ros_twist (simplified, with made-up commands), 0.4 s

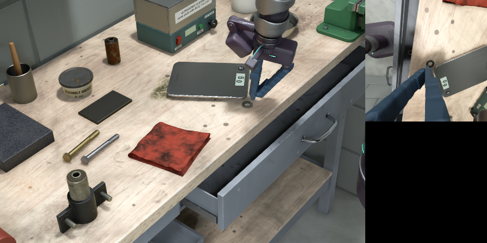R 430 -104 36, 15 -14 -98, 99 1 15, 0. Camera 154 1153 940, 29 -74 -61, -94 -33 -5

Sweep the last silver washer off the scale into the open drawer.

twist: {linear: {x: 0.006, y: -0.005, z: 0.001}, angular: {x: -0.02, y: -0.05, z: -0.59}}
gripper: {position: 0.000}
